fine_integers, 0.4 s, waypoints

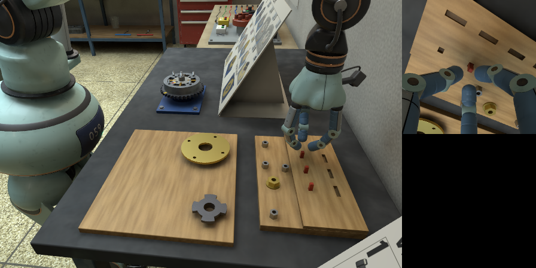R 585 -149 921, -2 0 -100, -2 -100 0, 16, tips 0 -16 147, 14 8 147, -14 8 147. Base. Camera 443 -610 1246, -11 82 -57, 99 11 -3
58529,-14881,92089,-31375,301,321,1616,0,-1627,14666,1397,794,14669,-1372,804,14675,0,0,0

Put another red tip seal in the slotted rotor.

58710,-14883,90602,-31396,239,195,1632,0,-1581,14661,1381,718,14668,-1346,814,14672,10,1,0
